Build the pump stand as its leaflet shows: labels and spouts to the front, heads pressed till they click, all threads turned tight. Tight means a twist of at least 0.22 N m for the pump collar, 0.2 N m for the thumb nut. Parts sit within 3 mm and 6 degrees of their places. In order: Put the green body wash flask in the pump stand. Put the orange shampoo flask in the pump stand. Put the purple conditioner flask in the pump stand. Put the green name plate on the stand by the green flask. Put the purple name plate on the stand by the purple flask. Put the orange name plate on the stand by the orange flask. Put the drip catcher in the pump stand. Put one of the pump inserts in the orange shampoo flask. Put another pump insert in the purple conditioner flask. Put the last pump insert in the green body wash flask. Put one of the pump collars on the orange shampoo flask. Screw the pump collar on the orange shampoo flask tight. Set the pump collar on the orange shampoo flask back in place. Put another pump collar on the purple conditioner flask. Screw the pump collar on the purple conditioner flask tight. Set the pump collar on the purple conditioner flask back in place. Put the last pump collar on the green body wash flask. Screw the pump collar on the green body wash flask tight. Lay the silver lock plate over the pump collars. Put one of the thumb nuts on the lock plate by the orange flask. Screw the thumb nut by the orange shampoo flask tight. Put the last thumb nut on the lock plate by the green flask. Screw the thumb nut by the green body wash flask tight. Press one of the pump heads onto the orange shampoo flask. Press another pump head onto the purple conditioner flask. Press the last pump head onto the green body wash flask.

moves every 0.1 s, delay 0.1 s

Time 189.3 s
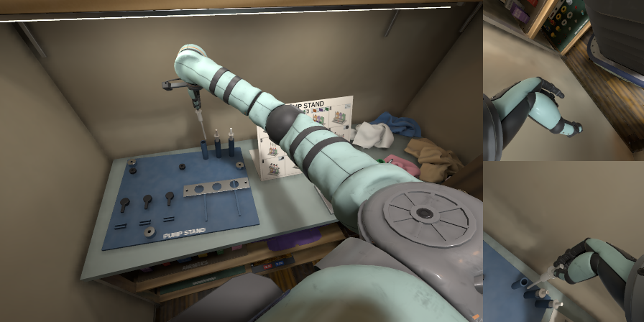C548 R461593400501600500482500598000t512533604i521546606m505541604e527565338 L428717190505585447541450424039t513496604i512425605m506464562e465613158 E469546

hold
hold
hold
R502498499
R509497496501501500500
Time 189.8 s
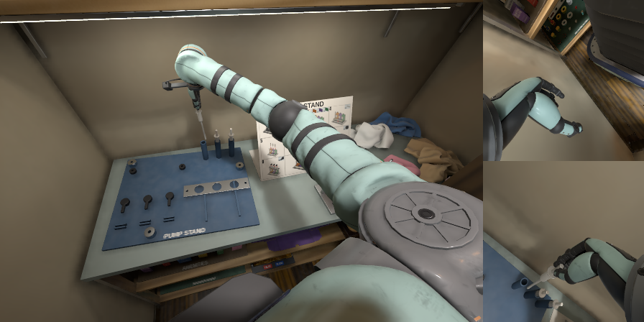C548 R462594400501600500482500598000t512533604i521546606m505541604e527564338 L428718190505585447541450424039t513496604i512425605m506464562e465614158 E469546

R519495493501502501500
R532493489500505501500
R542492486500507501500
R548492484500507501500
R551491483500508500500
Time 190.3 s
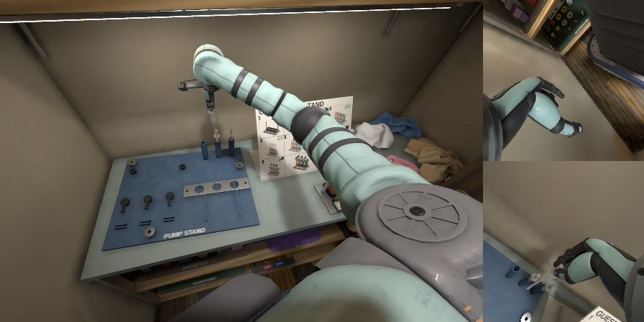C548 R479591395499600502491498600000t512533604i521546606m505541604e546569339 L428717190505585447541450424039t513496604i512425605m506464562e465614158 E469546

R552491483500508500500
R551491483500508500500
R551490483500508500500
R551490483500508500500
R551491483500509500500
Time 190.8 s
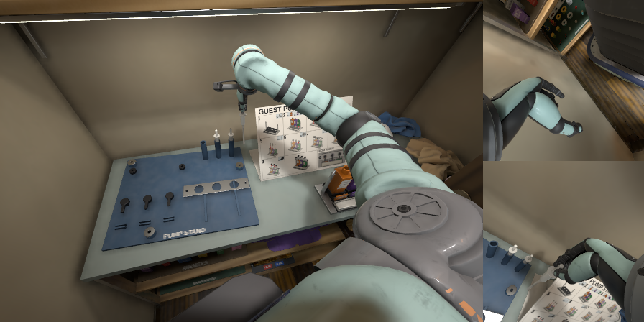C548 R507587386498600504506496600000t512533604i521546606m505541604e572568334 L428717190505585447541450424039t513496604i512425605m506464562e465614158 E469546

R551491483500509500500
R551490483500508500500
R551490483500508500500
R551491483500508500500
R552491483501509500500
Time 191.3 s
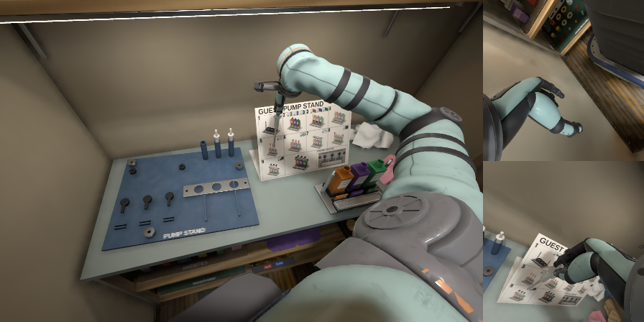C548 R535583377497600506522494597000t512533604i521546606m505541604e598555321 L427717190505585447541450424039t513496604i512425605m506464562e464614158 E469546

R550490482501509500500e537469460
R548490482500508500500e529496463 Le500500501
R548490483500508500500e526520466
R550491484501508499500e521533467
R551491485501508499500
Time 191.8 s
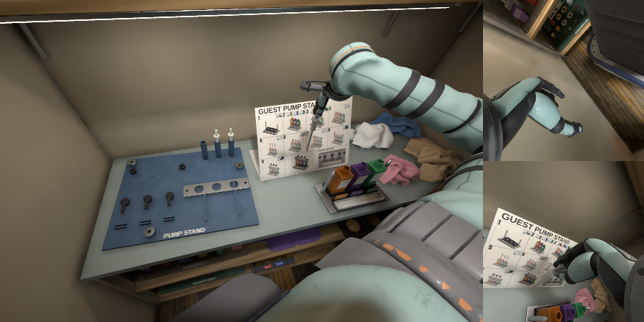C548 R562578368497600509536493593000t512534604i521546606m505540604e614557301 L427717190505585447541450424039t513496604i512425605m506464562e465613158 E469546

R551491484500509499500
R551495483500509499500
R549500484501509499500
R542509486501508498500
R532518490500506498500e497530478
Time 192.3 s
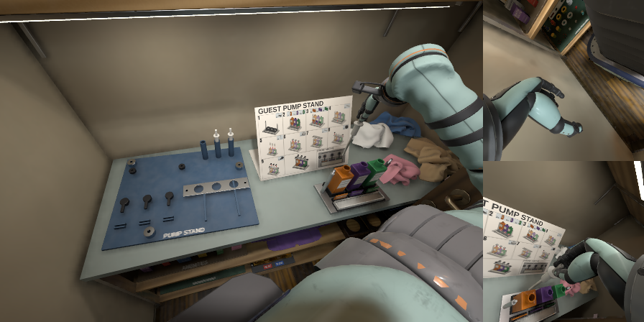C548 R589578360498599511549491587000t513534604i521546606m505540604e618573284 L427717190505585447541450424039t513496604i512425605m506464562e464613159 E469546

R518519495500503499500
R506515499
R500510500500501499500
R498504500
hold
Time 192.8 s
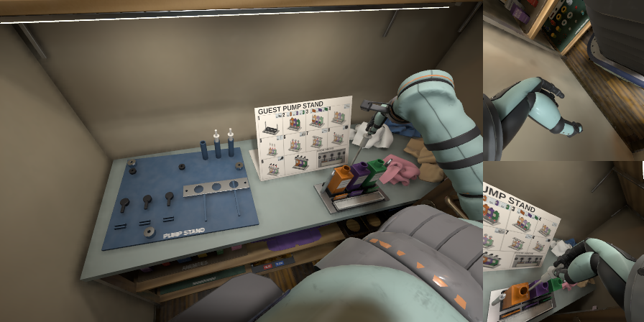C548 R594586358499599512552490585000t513534604i521546606m505540604e616582279 L427717190505585447541450424039t513496604i512425605m506464562e464614159 E469546

R499499500
R499499500
hold
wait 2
R497498501
R496498501
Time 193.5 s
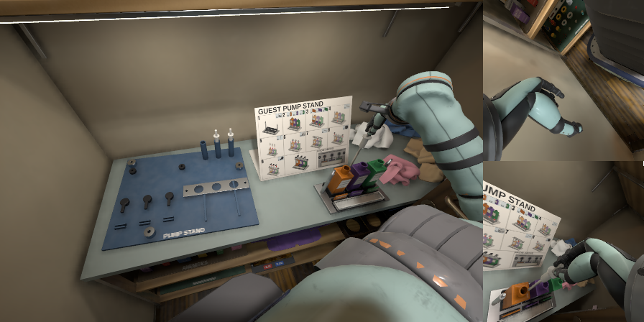C548 R594586358499599512552490585000t513534604i521546606m505540604e616582279 L427717190505585447541450424039t513496604i512425605m506464562e464614159 E469546

hold
hold
hold
R498501498502500502500
R497504496503500503500
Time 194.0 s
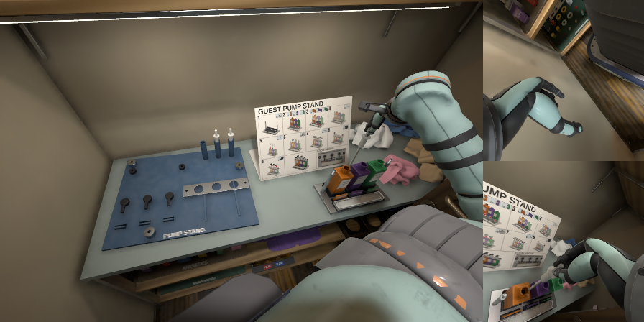C548 R593587358498599513552490585000t513534604i521546606m505540604e616583278 L427717190505585447541450424039t513496604i512425605m506464562e464614159 E469546

R498512497502500502500
R498521499
R499526500
R499529500
R498530500
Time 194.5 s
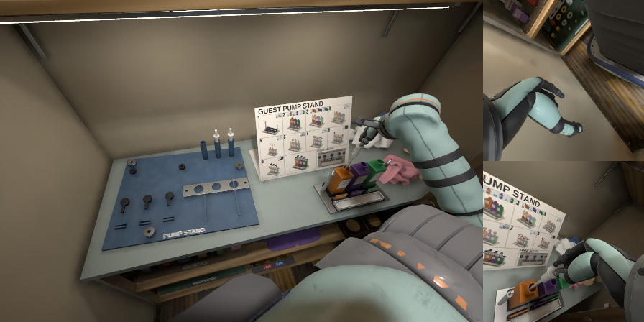C548 R593599358496599514552490585000t513534604i521546606m505540604e612593273 L427717190505585447541450424039t513496604i512425605m506464562e464614159 E469546

R498529500
R499528500
R499528500
R498526500
R498522500
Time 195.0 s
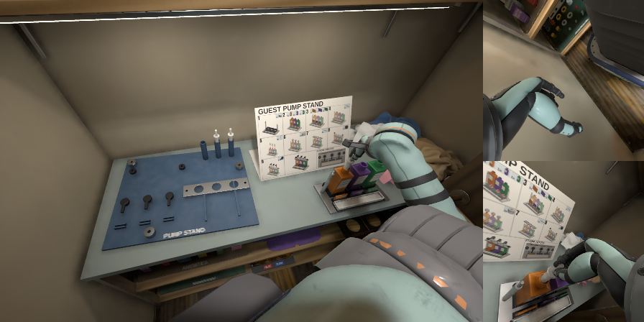C548 R593615358496599514552490585000t513534604i521546606m505540604e607601267 L427717190505585447541450424039t513496604i512425605m506464562e464614159 E469546

R499516500
R499511500
R499505500
hold
hold
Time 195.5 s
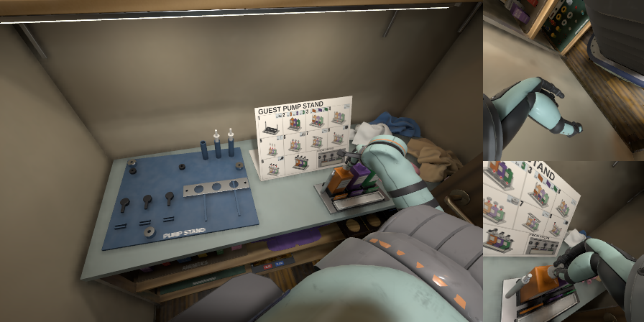C548 R593621358496599514552490585000t513534604i521546606m505540604e605603264 L427717190505585447541450424039t513496604i512425605m506464562e464614159 E469546

Rt500505498i498495498
R499499501500499500500t500502500i499498500
Rt500499500i500501500m500501500
Rt500499500i500501500m500502500
Rt500498500i500503500m500503500
R499498501500499500500t500498500i500503500m500504501
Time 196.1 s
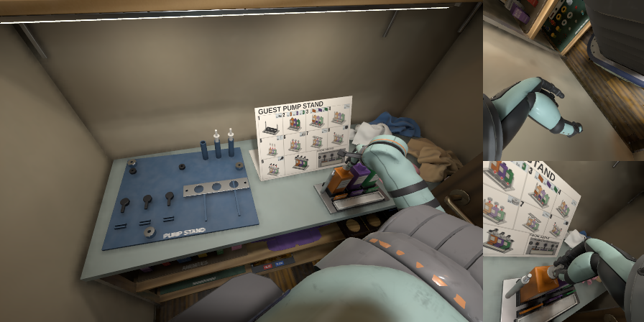C548 R593621358496599514551490585000t513531604i521547607m505540603e605602264 L427717190505585447541450424039t513496604i512425605m506464562e464614159 E469546

R498490500t500494500i500508499m500510501
R497480501t500488500i500514498m500519501
R491473504t500490500i499511497m500515501
R482470507500499499500t500495500i499505499m500508501
R468477512499496499500m500501501
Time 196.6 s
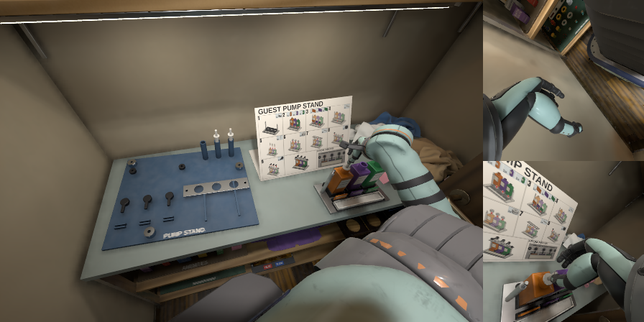C548 R589610359496599515550489586026t512521604i520559605m505558605e607599271 L427717190505585447541450424039t513496604i512425605m506464562e464614159 E469546

R456485518498495500500
R450490521498495500500i500499500
R449491521498495499500
R448491520498494499500
R448491520498494500500e474498545
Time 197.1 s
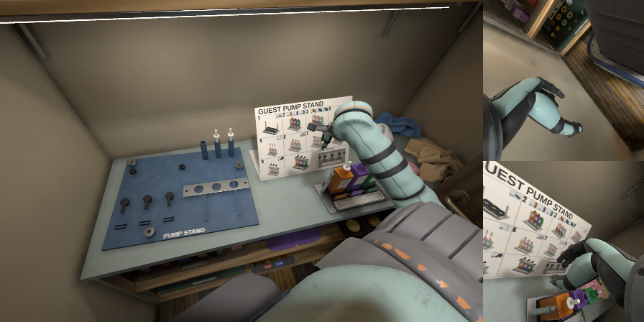C548 R563605369497599511541492591025t512521604i520558605m505558605e601596295 L427717190505585447541450424039t513496604i512425605m506464562e464614159 E469546

R448490520498494500500
R448490520498494500500
R448491520499494500500
R448491520499494500500
R448491520499494500500
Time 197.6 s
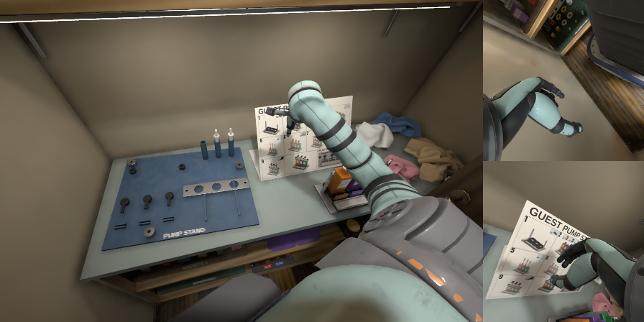C548 R536601380497600507531495595025t512521604i520558605m505558605e582594317 L427717190505585447541450424039t513496604i512425605m506464562e465614158 E469546

R448491520499494500500
R448491519499494500500
R448491519499494500500
R449492519499494500500
R449492519499494500500
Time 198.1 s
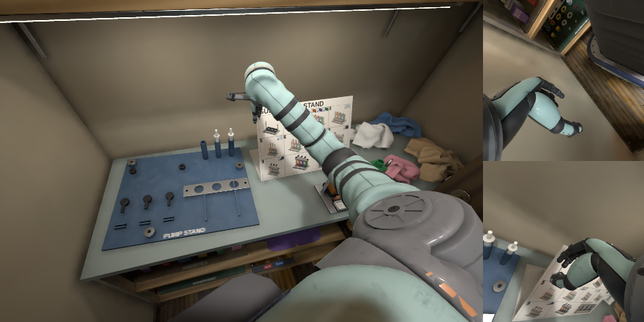C548 R508596391499600503521497598025t512521604i520558605m505558605e559588330 L428717190505585447541450424039t513496604i512425605m506464562e465614158 E469546

R448493520499494500500
R448495520499494500500
R450504518499494500500
R455514516500495500500
R467526512500496501500
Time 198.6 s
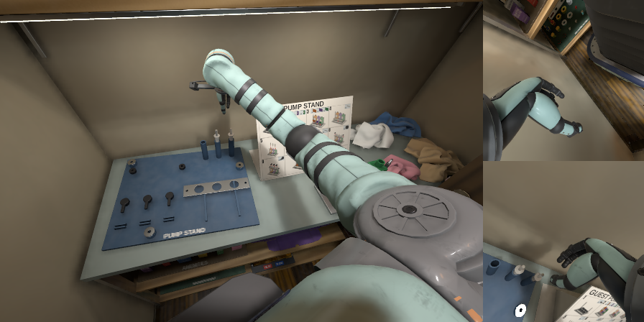C548 R481598402501600500511500599025t512521604i520558605m505558605e535577336 L428717190505585447541450424039t513496604i512425605m506464562e465614158 E469546

R479533507500497501500
R490529503501498501500
R497521500
R500513499
R501507499
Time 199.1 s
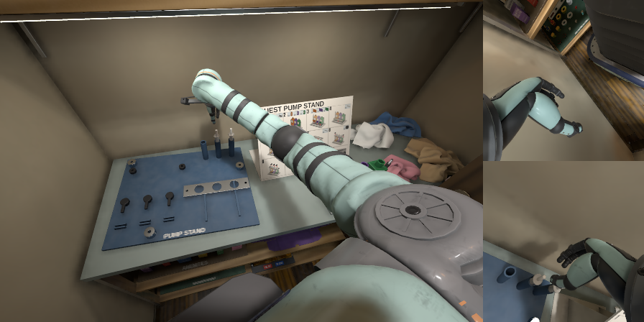C548 R475611404500600500509500600025t512521604i520558605m505558605e530579334 L428717190505585447541450424039t513496604i512425605m506464562e465613158 E469546

hold
hold
hold
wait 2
R502498498
R503498498
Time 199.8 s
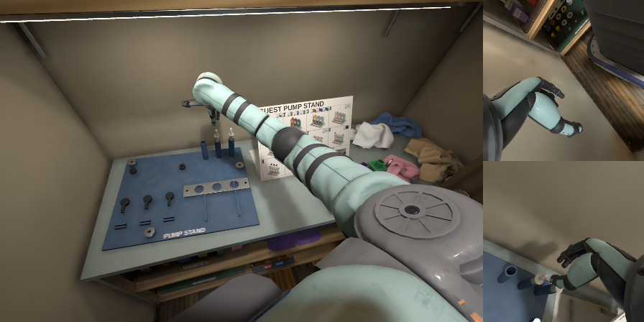C548 R475612404500600500508500600025t512521604i520558605m505558605e531579334 L428717190505585447541450424039t513496604i512425605m506464562e465614158 E469546

hold
hold
R500500499
R500506498
R500513497
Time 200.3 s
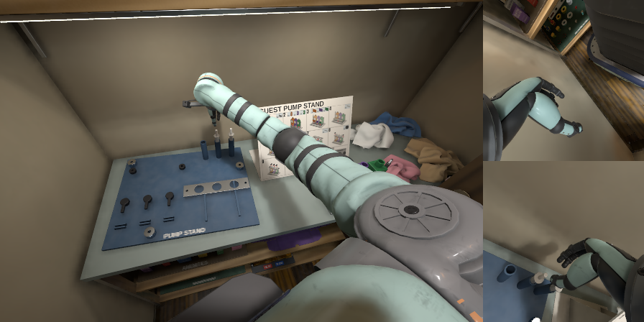C548 R476613404500600500508500600025t512521604i520558605m505558605e531580334 L428717190505585447541450424039t513496604i512425605m506464562e465613158 E469546

R501519497
R501521497
R501517498
R501512499
R500508499
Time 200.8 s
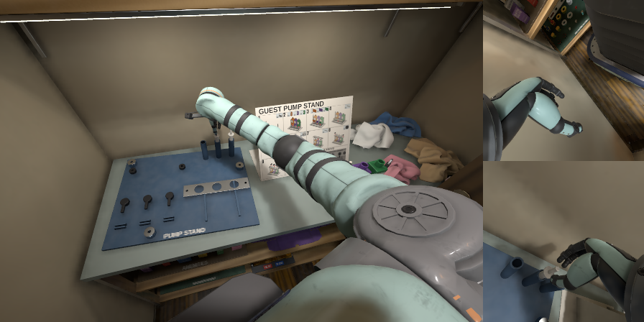C548 R476623403500600500508500600025t512521604i520558605m505558605e532584332 L428717190505585447541450424039t513496604i512425605m506464562e465613158 E469546

R500503499
R500500499
hold
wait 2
Rt500504500i500495500m500495500
hold
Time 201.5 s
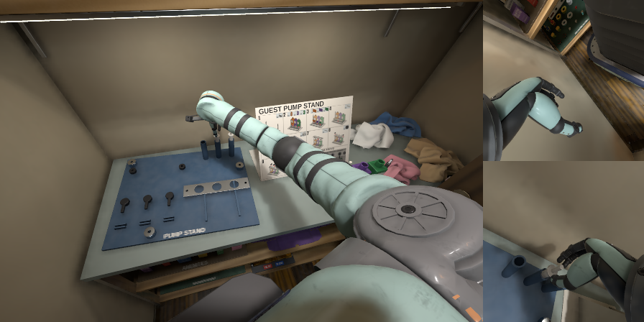C548 R476625403500600500508500600024t512521604i520558605m505557605e531584332 L428717190505585447541450424039t513496604i512425605m506464562e465614158 E469546

Ri500495500m500495500
Rt500503500i500495500m500495500
Rt500503500i500495500m500495500
Ri500495500m500495500
Rt500503501i500495500m500495500
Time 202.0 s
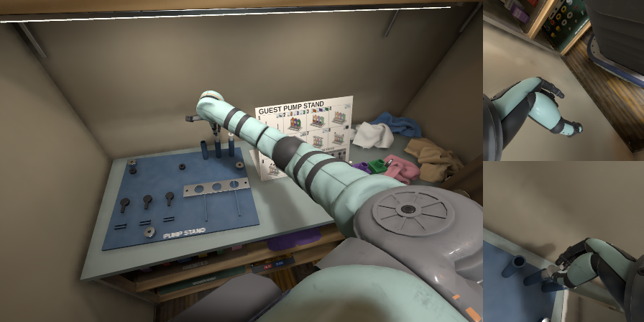C548 R476625403500600500508500600011t513526604i520549605m505549606e531584332 L428717190505585447541450424039t513496604i512425605m506464562e465614158 E469546

Rt500504501i500495500m500495500
Rt500505500i500494500m500495500
Rt500507500
Rt500505499i499498499m500499499
Rt501508497i498496498m500497498
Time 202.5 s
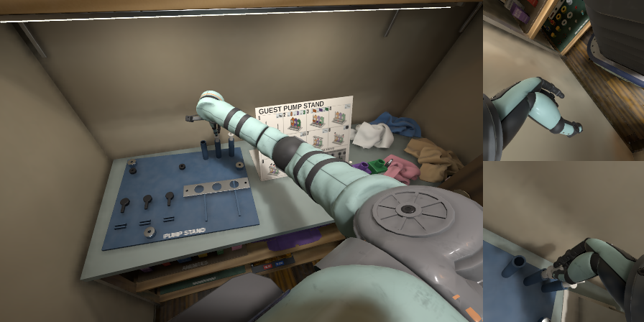C548 R476625403500600500508500600001t513530606i521544606m505544606e531584332 L428717190505585447541450424039t513496604i512425605m506464562e465613158 E469546

Rt501509496i498496498m500496497
Ri499497498
Ri500498498m500497498
hold
R501496499
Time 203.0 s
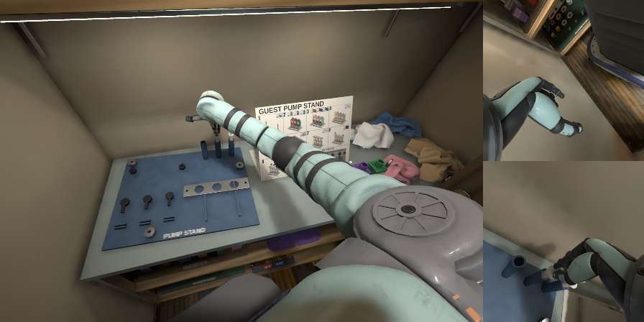C548 R476625403500600500508500600000t512530605i520542606m505543605e531584332 L428717190505585447541450424039t513496604i512425605m506464562e465613158 E469546

R501492499
R500484499
R500474499e502490505
R501465499
R501459499
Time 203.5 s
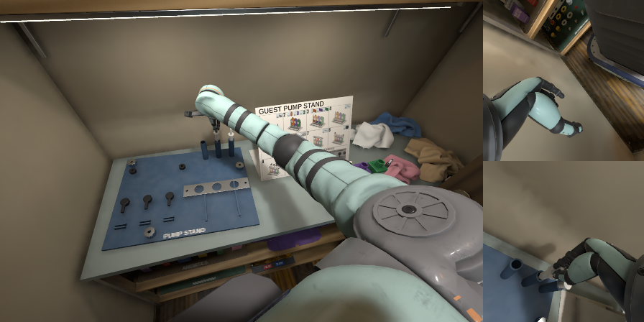C548 R476617403500600500508500600000t512530604i520542605m505543605e532581333 L428717190505585447541450424039t513496604i512425605m506464562e465614158 E469546

R500457499
R500458499
R500465499
R500475499
R501484499t503509497
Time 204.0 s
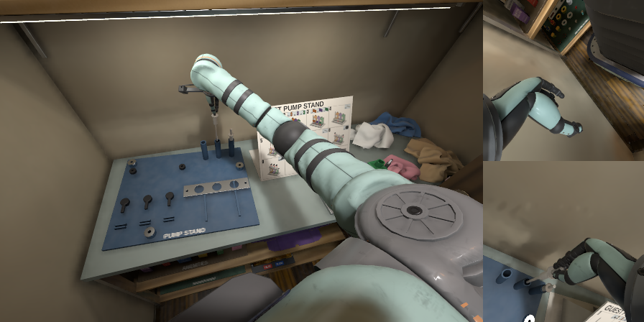C548 R476597403500600500508500600000t512530604i520542605m505543605e530574336 L428717190505585447541450424039t513496604i512425605m506464562e465614158 E469546

R501490499
hold
R501497499
hold
R500498499
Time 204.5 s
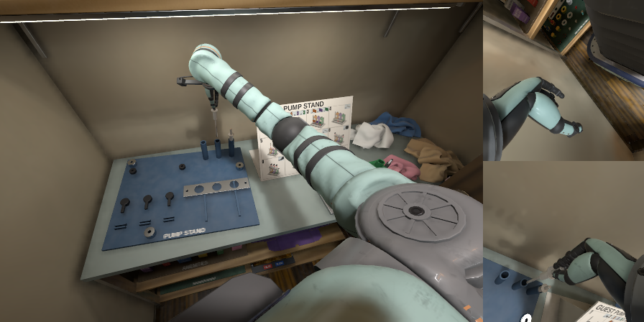C548 R476594403500600500508500600000t513530604i520542606m505543605e530573336 L428717190505585447541450424039t513496604i512425605m506464562e465614158 E469546

hold
Re504494503
Re509488506
Rt502508498i499499499m500498499e510485507
Rt502507498i499499499e510483507
Rt502508498i499499499
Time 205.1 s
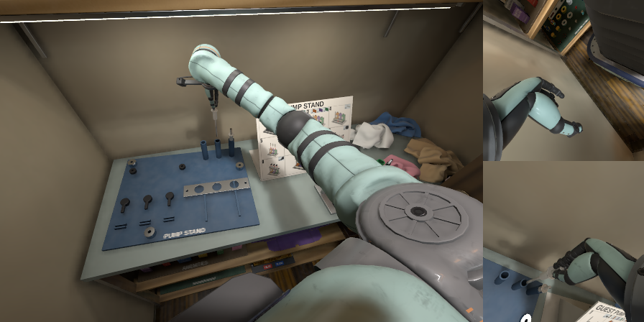C548 R476594403500600500509500600001t513530605i520542606m505543605e534567339 L428717190505585447541450424039t513496604i512425605m506464562e465614158 E469546

Rt502510497i499498498
hold
Ri500498498
Ri500498498
hold
R502493499
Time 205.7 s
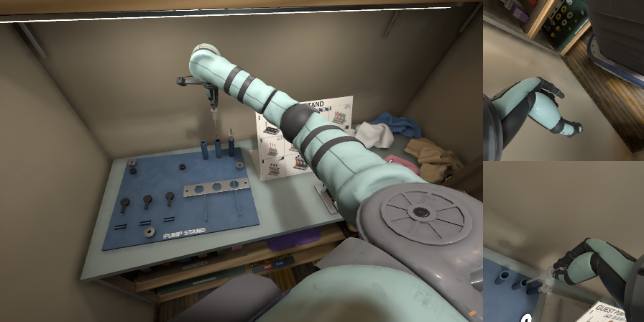C548 R476594403500600500508500600000t513530605i520542606m506544605e535567339 L428717190505585447541450424039t513496604i512425605m506464562e465614158 E469546

R504485497e505493502
R512481492500502500500e512493503
R524482487500504500500
R535487481500506500500
R543491476499507500500
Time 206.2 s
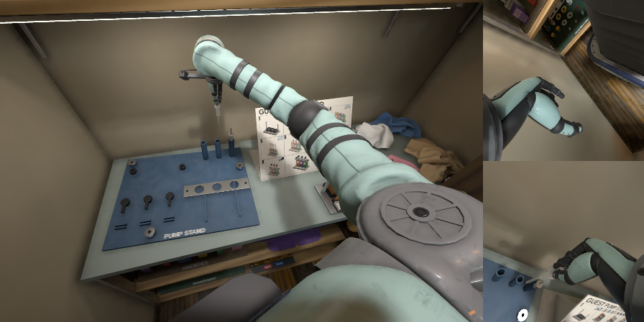C548 R483587399500600501512499599000t513530604i520542605m506544605e545566340 L428718190505585447541450424039t513496604i512425605m506464562e465614158 E469546

R547493475499507499500
R547493475499508499500
R547493475499508499500
R547493475499508499500
R548493476499508499500
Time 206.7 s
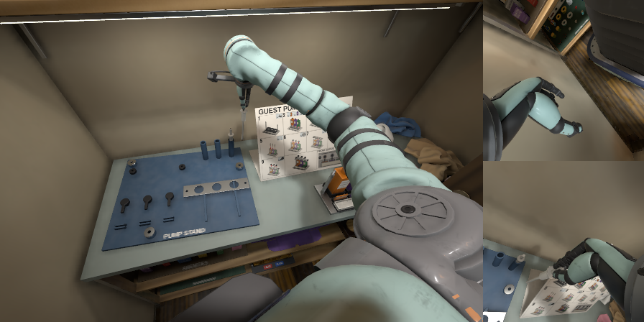C548 R508584386500600501526499597000t513530604i520542606m506544605e570565336 L427718190505585447541450424039t513496604i512425605m506464562e465614158 E469546

R549493478499508499500
R549493479499508499500
R549493480499509499500
R550493482498509500500e543476471
R551493483498508500500t503509497i499498498m499497498e540473466
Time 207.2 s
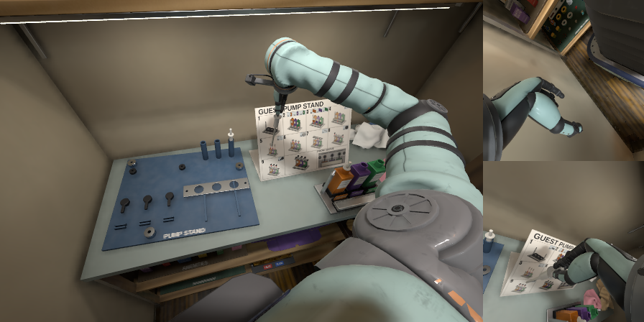C548 R534581375500600501540499592000t513530604i520542606m506544605e595553324 L427718190505585447541450424039t513496604i512425605m506464562e465614158 E469546

R549493485499508499500e535467464
R544492487500507499500e528470465
R542493489500506499500e523496470
R545493490499507499500
R550493492499508499500
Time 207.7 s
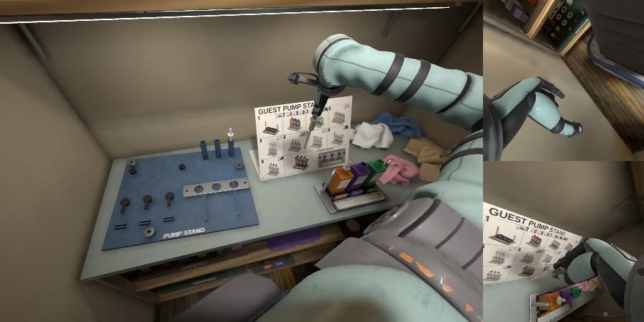C548 R560578368500600501551499586000t513531604i520542605m505543604e611548306 L427717190505585447541450424039t513496604i512425605m506464562e465614159 E469546

R553493494500509499500m500498500
R554494495500509498500
R553494495500508498500
R552495495499508498500t500508497i499498498m500497498e506523482
R552498495499509498500e503526484
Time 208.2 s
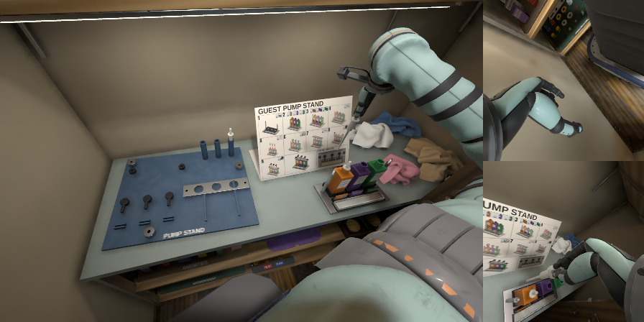C548 R589575365500600501563500577000t513531604i520542605m505543605e617563293 L427717190505585447541450424039t513496604i512425605m506464562e464613158 E469546

R549505496500508499500e500527486
R540514497500506499500e497529488
R529521498500505498500
R515519499
R505514499
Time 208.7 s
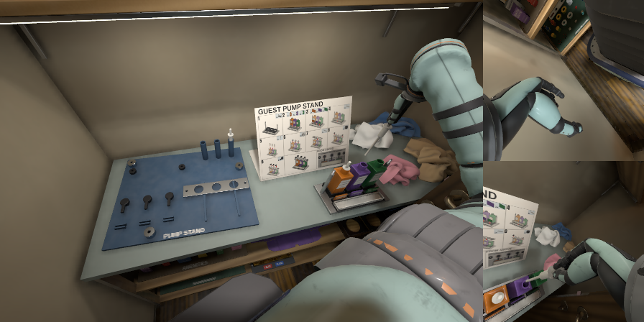C548 R610582363501600500572499570000t512530604i520542605m505543605e615578288 L427718190505585447541450424039t513496604i512425605m506464562e464614159 E469546

R500508500
R498503500
R498501500
hold
hold
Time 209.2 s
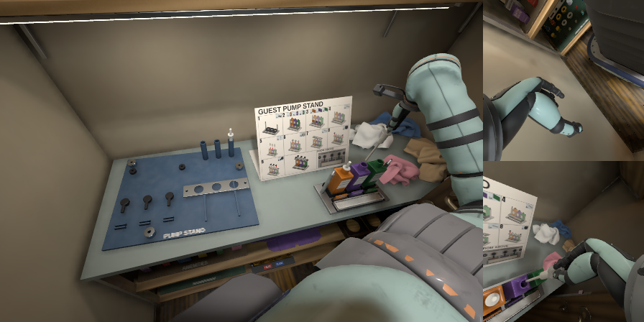C548 R611585363502600500572499570000t512530604i520542605m505543605e615580287 L427718190505585447541450424039t513496604i512425605m506464562e464614159 E469546

R499498500
hold
R498498500
R497498501
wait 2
R498499500
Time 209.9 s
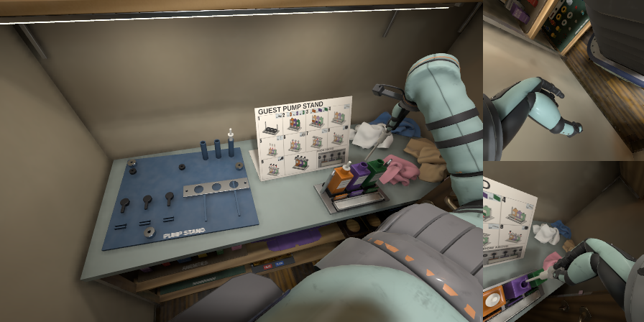C548 R610585363502600500572499570000t512530604i520542605m505543605e615580287 L427718190505585447541450424039t513496604i512425605m506464562e464614159 E469546

R497504500499500500500
R496510499498500499500
R497518500498500499500
R498524500e493519496
R498527500
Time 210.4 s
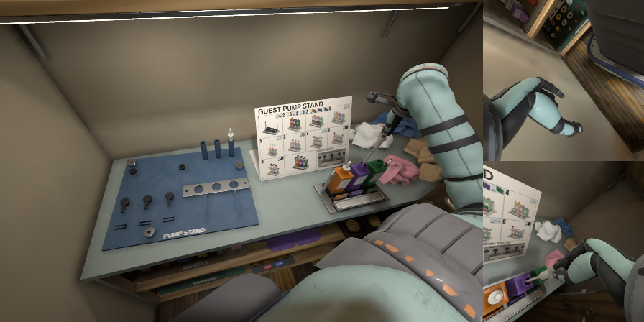C548 R610593363502600498572500570000t512530604i520541605m505543605e613584286 L427717190505585447541450424039t513496604i512425605m506464562e464614159 E469546

R499527500
R499527500
R499528500
R498528500
R498527499
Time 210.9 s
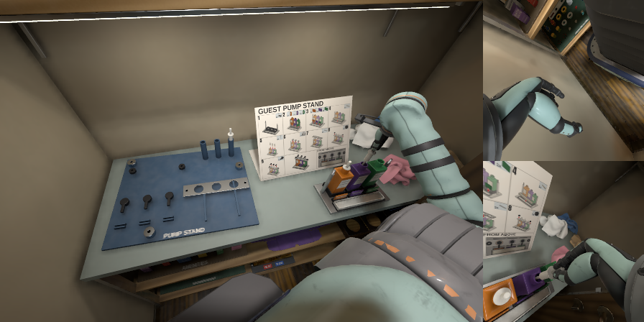C548 R610609363502600498572500570000t512530604i520542605m505543605e610593281 L427717190505585447541450424039t513496604i512425605m506464562e464613159 E469546

R499523500
R499519500
R498515500
R499510500
R499505500
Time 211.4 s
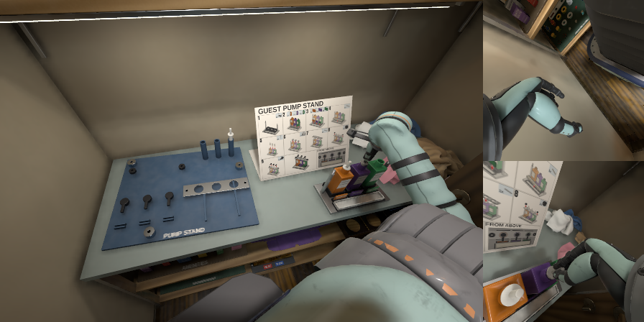C548 R610620363502600498572500570000t512531604i520542605m505543605e608597278 L427717190505585447541450424039t513496604i512425605m506464562e464613159 E469546

hold
hold
Rt501506499i500499499
Rt500502500m500499500
R499498500500499500500t500499500i500501500m500501500
Ri500502501m500502500
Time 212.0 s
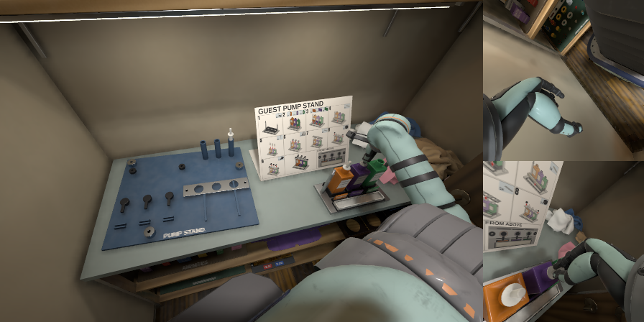C548 R610620363502600498571500570001t512529605i520541605m505544605e608597278 L427717190505585447541450424039t513496604i512425605m506464562e464613159 E469546

Rt500499499i500503501m500502500
R498498500t500498500i500505501m500503500
R498492500t500494500i500508500m500507500
R499485500t501491500i500513498m500512499
R499482500t501493500i500514500m501509500
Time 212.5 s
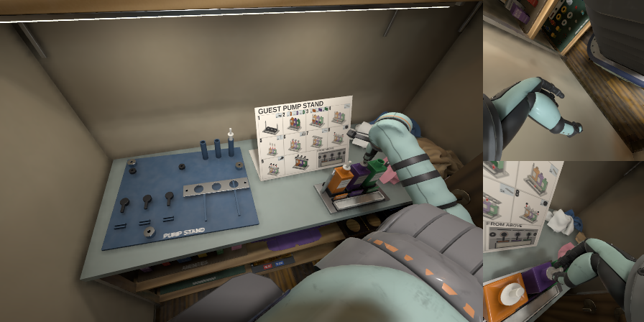C548 R610617363502600498571500570014t512524604i519548605m505552605e608596278 L427717190505585447541450424039t513496604i512425605m506464562e464613159 E469546

R498482500t501497500i500509499
R498487500t500501500i500503500
Rt500502500
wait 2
Rt504502501i501503501
Rt524512498i502516501m500512503
